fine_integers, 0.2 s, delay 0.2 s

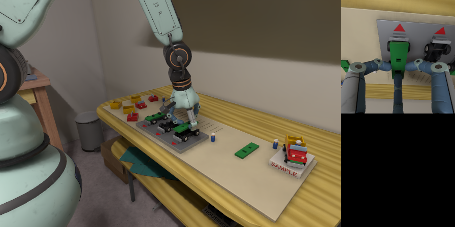R 442 -88 68, 23 1 -97, 43 90 11, 25, tips 0 -23 133, 21 12 133, -12 7 129. Base. Camera -1 -508 384, 59 69 -41, 75 -66 -2
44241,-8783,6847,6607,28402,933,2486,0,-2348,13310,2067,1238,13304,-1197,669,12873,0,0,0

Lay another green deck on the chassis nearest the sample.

44540,-8956,6072,6995,28168,902,954,0,-1703,12952,1484,301,12797,-1189,658,12879,-16,11,-1
